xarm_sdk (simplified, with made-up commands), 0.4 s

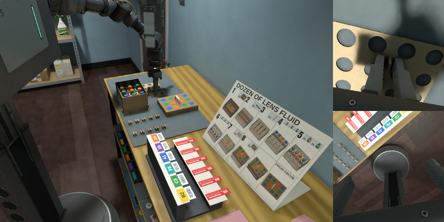R 521 -82 562, 0 0 -100, 0 -100 0, 110. L 424 611 28, 0 0 -100, 41 -91 0, 15. Base. Camera 599 -632 730, -7 81 -58, 100 9 1
right.set_servo_cartesian([520.9, -82.1, 562.3, 180.0, 0.0, 0.0])
right.set_gripper_position(850)
left.set_servo_cartesian([424.5, 610.9, 27.6, 179.9, 0.2, 24.2])
left.set_gripper_position(117)
base.move(0.0, 0.0, 0.0)

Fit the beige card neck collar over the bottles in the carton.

right.set_servo_cartesian([520.7, -82.2, 562.4, 179.9, 0.0, 0.0])
left.set_servo_cartesian([424.4, 610.9, 31.0, 180.0, 0.1, 24.2])
left.set_gripper_position(2)
